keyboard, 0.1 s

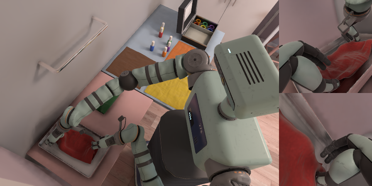R -307 947 274, -26 95 15, -67 -7 -74, 33, tips 13 16 105, 18 63 106, 3 60 105. L -103 910 260, -51 82 26, 73 26 63, 30, tips 12 -18 104, 18 -60 106, 3 -61 105. Base. Camera 969, 9 86 51, 99 -11 0

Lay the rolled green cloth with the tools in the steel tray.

R> z5 index -1 -1 0
